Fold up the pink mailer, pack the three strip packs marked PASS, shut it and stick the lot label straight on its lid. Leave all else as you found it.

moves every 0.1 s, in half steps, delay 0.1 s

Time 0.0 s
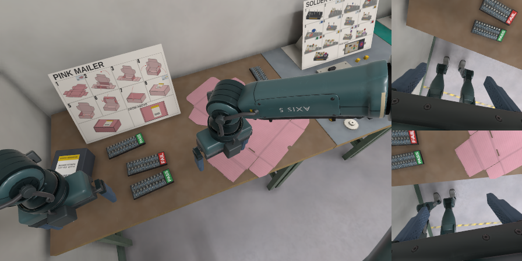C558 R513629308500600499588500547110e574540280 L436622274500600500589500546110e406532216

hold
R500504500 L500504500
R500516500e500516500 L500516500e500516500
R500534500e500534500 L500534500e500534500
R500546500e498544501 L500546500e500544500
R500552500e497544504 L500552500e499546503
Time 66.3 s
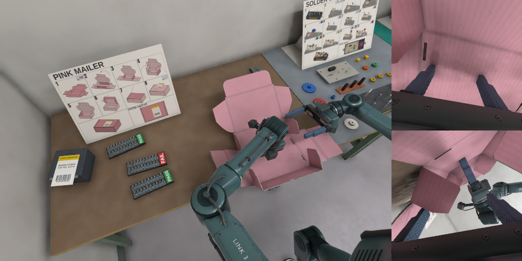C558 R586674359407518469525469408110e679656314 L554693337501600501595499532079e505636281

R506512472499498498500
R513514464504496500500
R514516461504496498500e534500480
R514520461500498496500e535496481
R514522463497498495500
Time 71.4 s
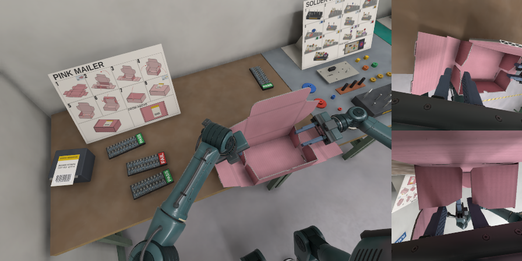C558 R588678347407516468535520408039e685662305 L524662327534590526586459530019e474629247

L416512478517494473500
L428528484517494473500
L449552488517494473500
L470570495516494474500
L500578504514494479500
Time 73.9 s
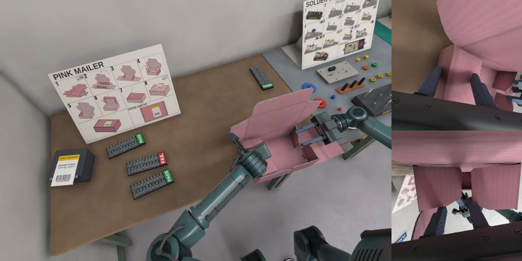C558 R588678347407516468534520408039e685661305 L543678338516580558588462528054e482641254

L492524506493500531494e525492539
L492526502493500526500
L491528500491500523494
L490528498491500521500
L490524498493500517461
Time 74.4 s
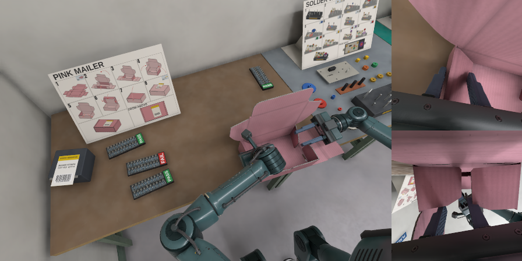C558 R588678347407516468534520408039e685661305 L541684339491584553594491531039e488640264

L489516497496500509500
L486506496497500504500
L489502497
L492502497
hold
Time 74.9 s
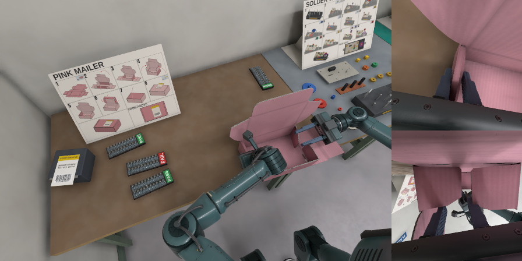C558 R588678347407516468534520408039e685661305 L539686339485584552595497531018e489640265

L497506499
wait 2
L500502500
L497500499
L497498499
L496496500
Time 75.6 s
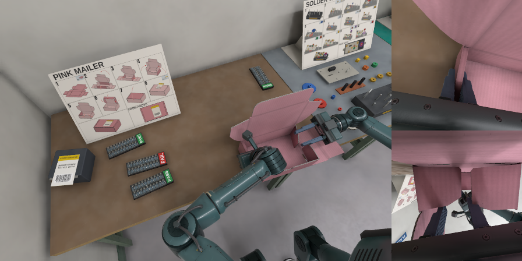C558 R588678347407516468535520408039e685661305 L538686338484585551595499531009e489640265

hold
hold
hold
L497510499499498498507
L496520497
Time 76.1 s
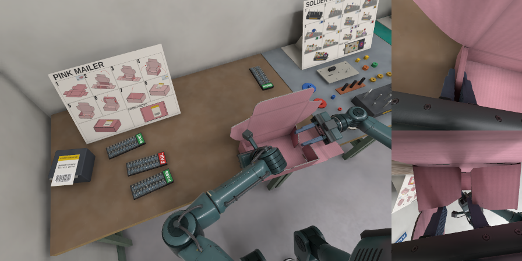C558 R588678347407516468534520408039e685661305 L538685338484585551595500531009e489640265

L496526497
L496534497498498501507
L497536499
L497534499
L497534499
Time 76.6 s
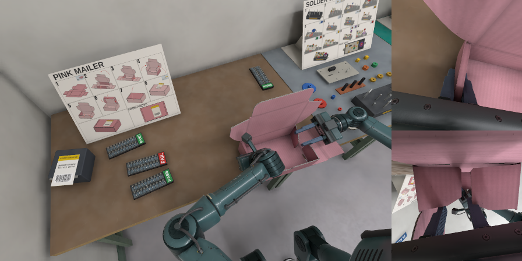C558 R588678347406516469534520408039e685661305 L538690338484584551595499531010e489642264

L496534500
L496534500
Le501506497
hold
hold
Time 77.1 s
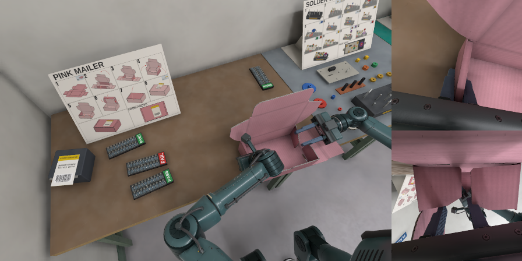C558 R588678347406517469534520408039e685661305 L538691338484585550595499531010e489642264

R509496495488502490511 L497512504501500502510
R519484490480506483513 L500494504501500502524
R527476491489504483500 L501472506
R531474495503500485492 L505456504504502500519
R533480498519494485500 L507448496
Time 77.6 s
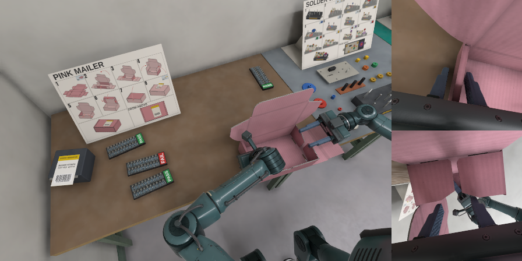C558 R593674345408524469533508406052e691657305 L539687339484585550595500531036e489641265

R537486501533490485482 L504446491500500500507
R538490503539488484500 L503448489e496472509
R538494503544486484492 L508452489497500499503
R536498499544486484500 L514462493489500497500
R534502496543486482495 L520472496481500494500
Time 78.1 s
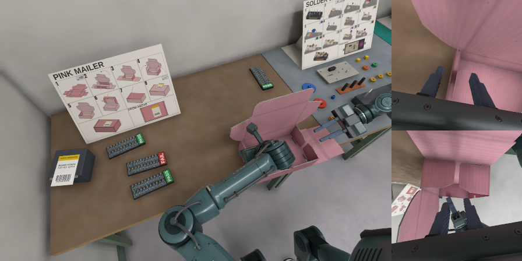C558 R603671346416547473546533417027e699648305 L541673336485586548595499530050e488634267

R530506493543486482500 L526486502474500493500
R527510491543486482494 L531496504469500492503
R525512487543488482500 L537498506465500489500
R525512487542488480496 L537500506465500489500
R525512487542486480500 L534502505467500488500
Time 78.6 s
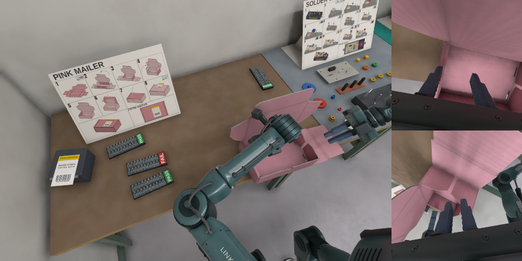C558 R611673343429570488562553443012e707639302 L549670337493597522595500531053e496631276

R523512488540486481497 L530506505470500491500
R521516484538482482500 L522514504478500493500
R518518484537478480500 L514522502486500494500
R515520485534474480500 L507530501
R512520485532472479500 L503536501
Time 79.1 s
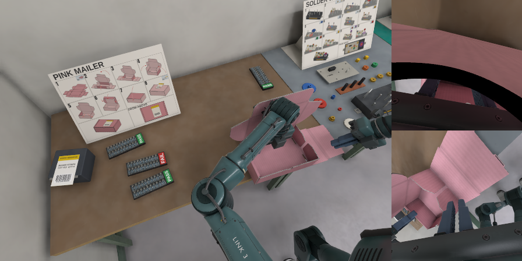C558 R617677339444583505580556477008e713632299 L555674338501600500595499531053e506632283

R512522485532472479500 L500540500500500500500
R514522484532472479492 L499540498e500512496
R514520484530472480500 L502540499
R510520485528474481500 L500540500
R508516489524480485500 L500542500
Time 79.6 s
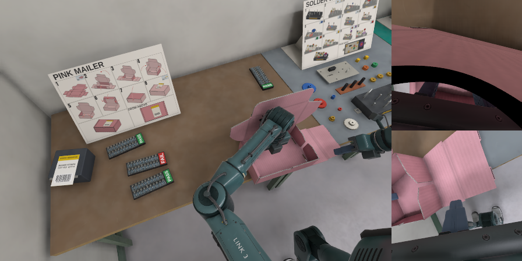C558 R620683335458589518590540516000e714631297 L556685338501600500595499531053e507636282

R506512490517484489500 L500542500
R504508495508490494500 L500542500
R504510495504498498500 L500538500
R516538487504502500500 L500526500
R526568484508502503500
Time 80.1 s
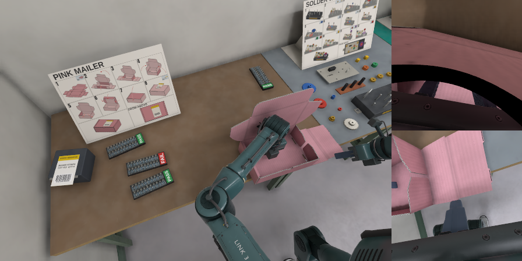C558 R622686332462589525590531529000e714631297 L555693338501600501595499531053e508640280

R524578499515506508500
R516572517519508510500
R502558533524508512500
R492540545527510513500e493538490
R492504540521510514500
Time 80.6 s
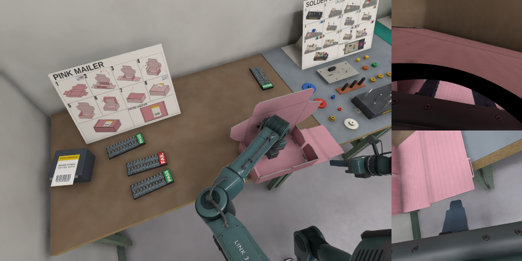C558 R626705335457579543590533529000e717633290 L555693338501600501595499531053e508640280

R494470532513506511500
R499444519504502512500
R496424509498500514500
R484412499494500514500
R468406494489498513500
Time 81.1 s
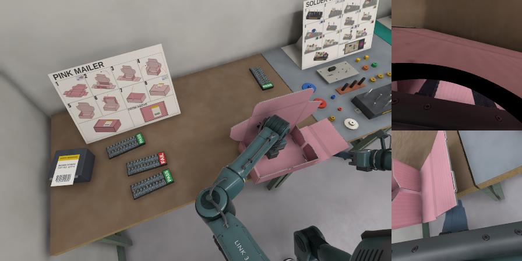C558 R625692340449570550586543528000e719628290 L555693338501600501595499531053e508640280

R447412489483494511500
R435426484482492509500
R455456487488494507500
hold
hold
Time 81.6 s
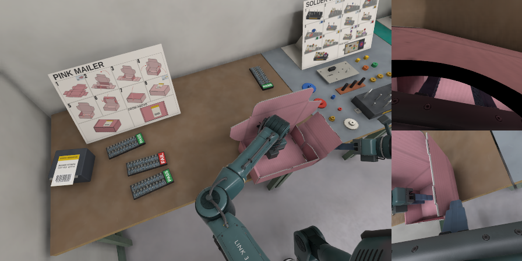C558 R613674337441571539581553526000e717627294 L555693338501600501595499531053e508640280

hold
R482502530487492509522
R463502558474486520540
R453500565473486521540
R455502555477486517540
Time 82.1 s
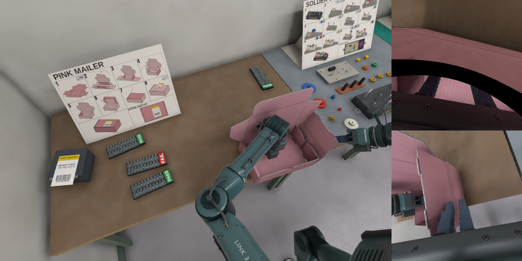C558 R608674344433569526574563524014e714631297 L555693338501600501595499531053e508640280

R455504539483488511535
R458508524489494506531
R463510511
R464512501502502499514
R463514494507504492500
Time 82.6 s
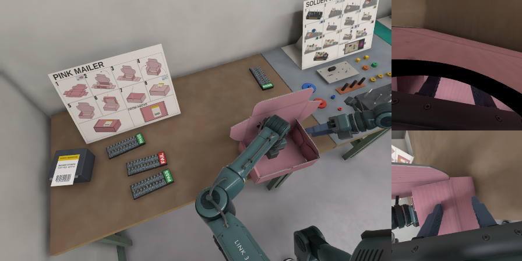C558 R597675351427567513568570522059e702642306 L555693338500600501595499531053e508640280

R465516494512506485500
R470518495517508477500
R476518501523510470497
R483518507524510465500
R489520510526508464494
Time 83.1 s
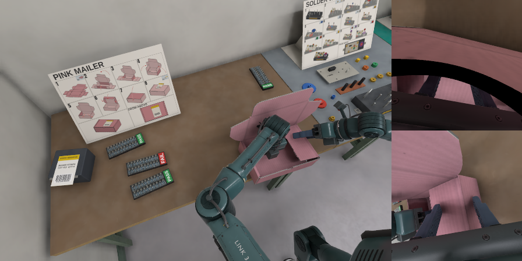C558 R589679350443576529582551527057e693647311 L555693338500600501595499531053e508640280

R493522513523506466500
R493522513517504468495
R498524510513502473500
R498526510510500477494
R502530508507500478500
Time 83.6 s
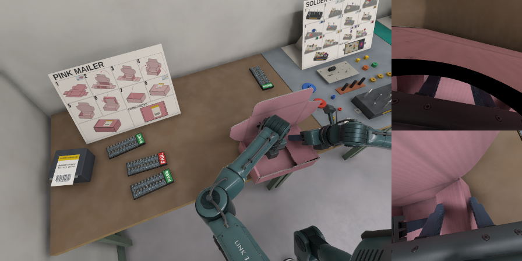C558 R589683352469583546594518530046e680650317 L555693338500600501595499531053e508640280

R503532505506500481493e478500509
R506532503504500482500
R504528503503500485490
R509520504502500490462
R509512504
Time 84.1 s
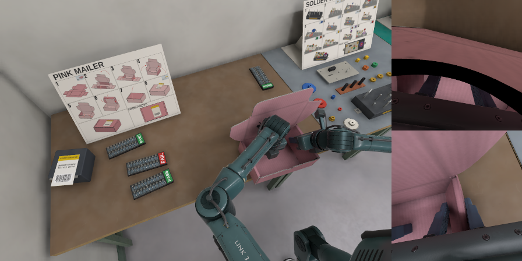C558 R590688354484584552595500530027e674651320 L555693338500600501595499531053e508640280

R506506503
R506506503
R505504502
R505504502
R504502503
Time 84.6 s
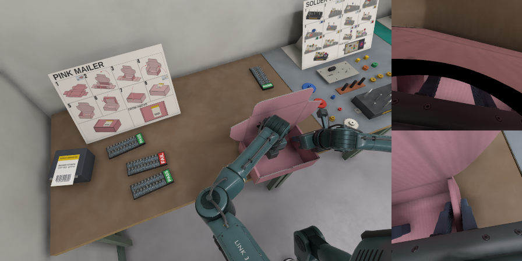C558 R592688354482584551595502531015e676650320 L555693338501600501595499531053e508640280

R501502502
hold
hold
R497512499497500499497
R497522499
R497532499
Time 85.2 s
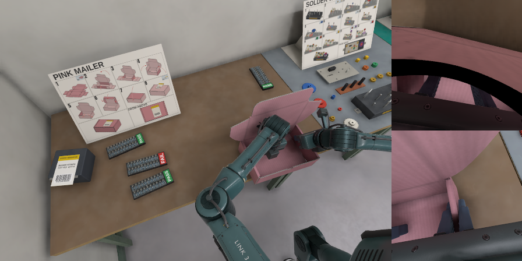C558 R593687354484584551595500531009e676650320 L555693338500600501595499531053e508640280

R497540499498500501507
R497548499498500501507
R498540501
R497534499
R497540499
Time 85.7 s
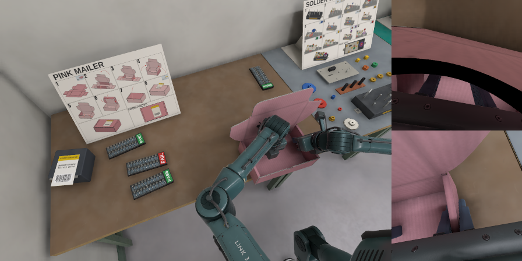C558 R592692354484584551595500531010e676652319 L555693338500600501595499531053e508640280

R498540501498500501500
R498538501
hold
hold
R498528501501500502490 L500490500
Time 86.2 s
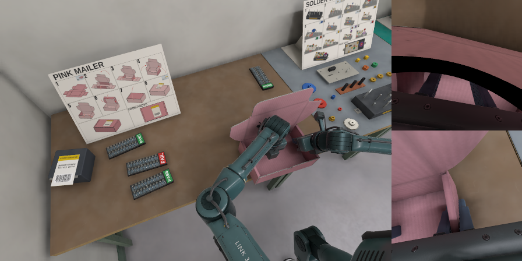C558 R593692354484585550595500531009e676652319 L555693338500600501595499531053e508640280

R498520501 L499458498497500499494
R499514503 L494428501501500497500
R497508504 L486422498505500493488e470462498
R498506505 L473426496510498485500e451470480
R497504506 L463428494515498481482
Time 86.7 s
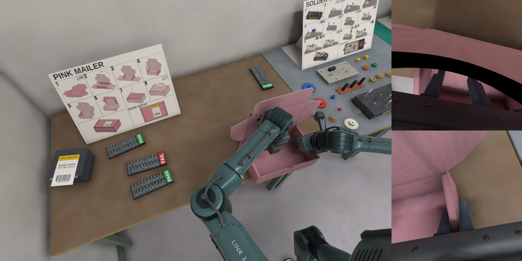C558 R593692354484585550595500531009e676652319 L554680337503600502595496530038e504635280

R497504508 L453428493519498476500
R498504510 L452432491518498475500
L469460493511500483500
L491490500
hold
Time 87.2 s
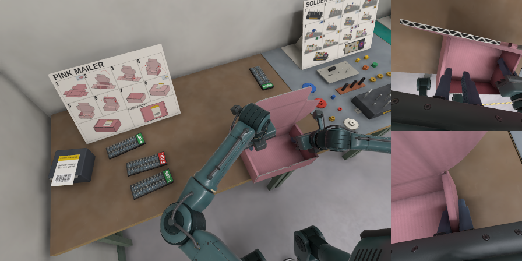C558 R592692355484585550595500531009e675652319 L543662335522596518592474529020e489632269

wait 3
L500502500
hold
L499502498
hold
hold
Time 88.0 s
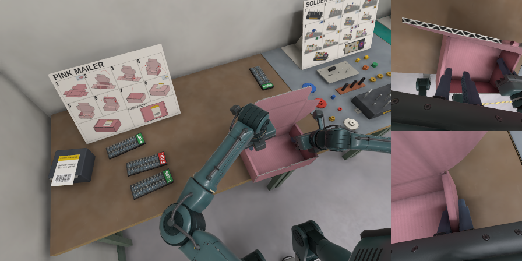C558 R592692355484585550595500531009e675652319 L543662335522596518592474529020e489632269

hold
B503501502
B512505509
B525510519
B537515528
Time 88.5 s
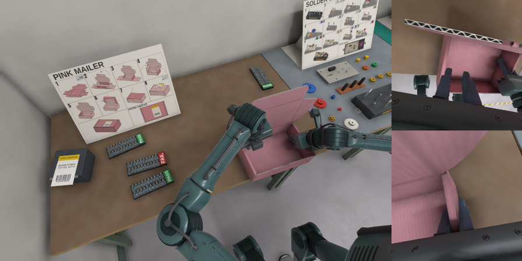C558 R587692358483585549594500533009e673652321 L539662336521596518591474531020e487632269

L497504504 B547518534
B553521538
B555522540
B554522540
B550521538
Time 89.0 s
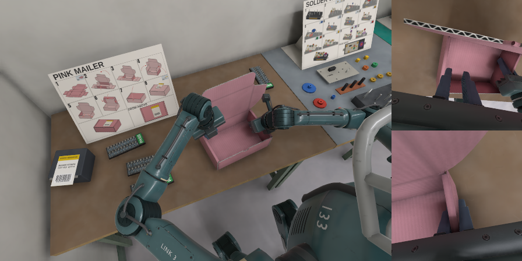C558 R548692376476586546589500546009e640652350 L503662348519596521586474544020e463632274

B543518532
B533513525
B521508516
B509504507
hold
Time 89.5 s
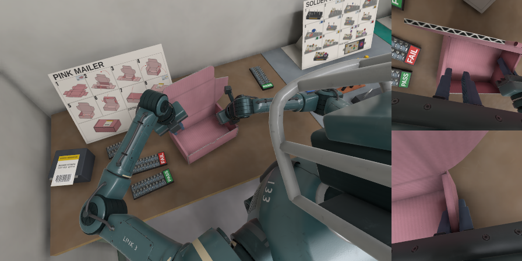C558 R519692385472586544584500554009e610651370 L477663353517596523581473552020e442632274

hold
hold
hold
R500500500500500500500 L461486494513498486492
L419470488526494473487
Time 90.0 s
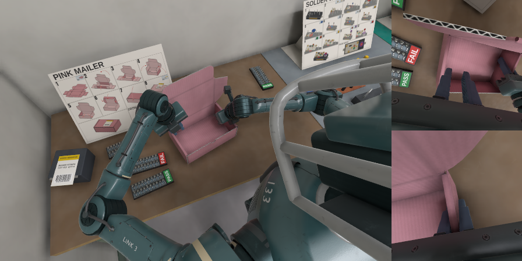C558 R519692385472585544584500554009e609652370 L477662352518595524581472551020e442632274

L402466486531494468500
L408468492530494471490
L417476510524494476500
L428488526519496481500
L453502547512498489500
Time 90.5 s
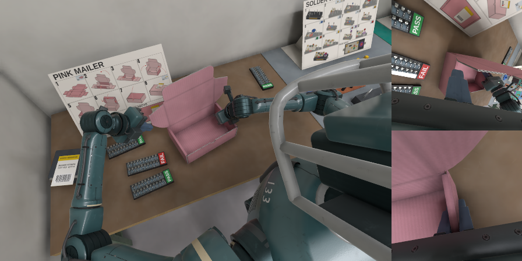C558 R519692385472585544584500554009e609652370 L452654352539579548567440544000e435636255

L481512562504500495500
L517518563502500499500
L547518547502498504500
L557512493501494511500
L553504443500490518500e479502434
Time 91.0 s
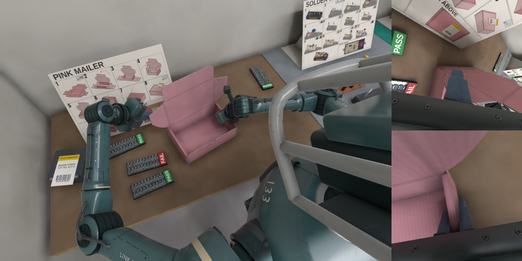C558 R519692385472585544584500554009e609652371 L454657365540575552565437542000e439638266

L549500438502490521500e480498436
L549502461503490523500
L552502486505488527500
L556500504508488532500
L556496525510488533500
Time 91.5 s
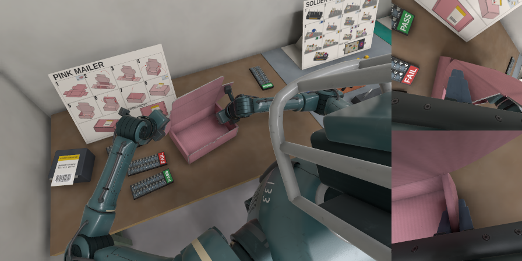C558 R519692385471585543584501555009e610651371 L467657354515580558573451548000e436638255

L548494540512488532500
L537496548510490531500
L534498557507494530500
L514504565505496527500
L498504564504498520500
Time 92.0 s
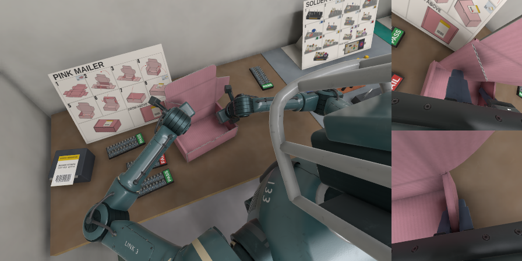C558 R519692385472586543585501553009e609651371 L477656366485574565580470552000e442638271

L493504542502498512500
L498500513501500502500
L500498462497502486500
L503498419494506471500e462504427
L485500420492510463500
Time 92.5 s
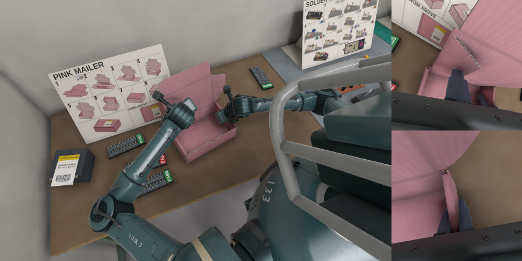C558 R519692385473586544584500554009e608652371 L477657367486575565580470552000e444638275

L464502440489512461500
L448504462488512464500
L443502478490512469500
L463498490495508482500
L486498496
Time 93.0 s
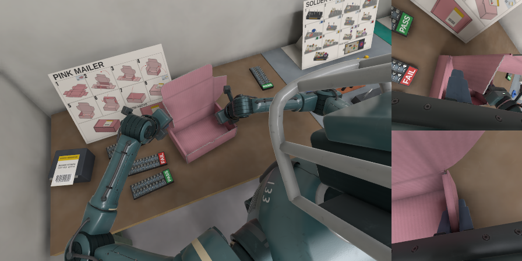C558 R519692385472585544584500554009e609652371 L465657355516580558573450547000e436638256

hold
hold
hold
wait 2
L503498501499500498500
hold
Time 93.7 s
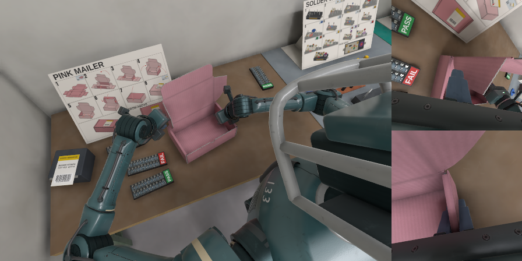C558 R519692385472586544584500554009e609652371 L465657354517580558573450547000e436637255

L500500500500500500500
hold
hold
R500492500501500502510 L519510467493498517515
R499480498499500503522 L538522439488498533528
R502462495496500505500 L545530443487498541500
